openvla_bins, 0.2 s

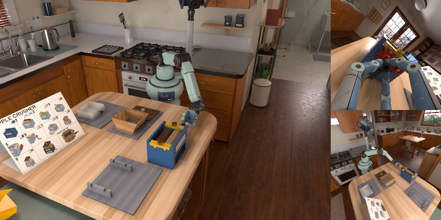R 109 88 1500, -42 44 -79, -88 -40 25, 19, tips 0 -16 146, 16 9 146, -16 10 146. Base. Camera 1845, -1 -87 -50

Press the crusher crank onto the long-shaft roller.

127 129 125 128 128 128 8 128 128 128 128 128 128 128 128 128 128 128 128
